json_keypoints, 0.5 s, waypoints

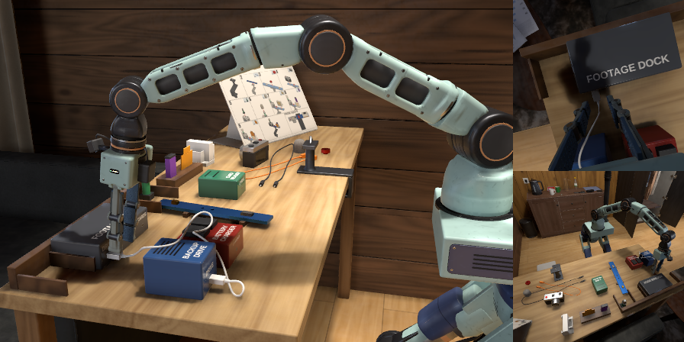R 697 200 63, 15 -1 -99, -1 -100 1, 40. Base. Camera 201 1081 506, 24 -92 -30, -97 -25 -1
{"arm": {"points": [678.8, 200.8, 182.1, 696.9, 230.0, 63.3, 696.6, 169.9, 63.6]}, "base": [0.0, 0.0, 0.000]}

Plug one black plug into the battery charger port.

{"arm": {"points": [657.7, 131.3, 232.2, 675.1, 157.4, 112.5, 661.3, 98.9, 112.9]}, "base": [0.1, 0.0, 0.000]}
